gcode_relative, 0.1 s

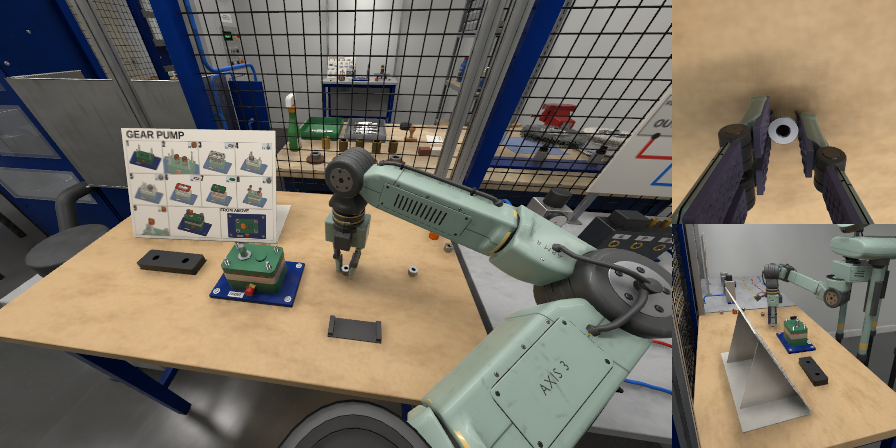R 592 57 876, 0 0 -100, 11 99 0, 19. Base. Camera 240 16 1295, 76 14 -63, 18 -98 0

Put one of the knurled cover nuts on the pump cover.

G91 G1 X0.0 Y0.0 Z9.0 A0.0 B0.0 C0.0 S0.2
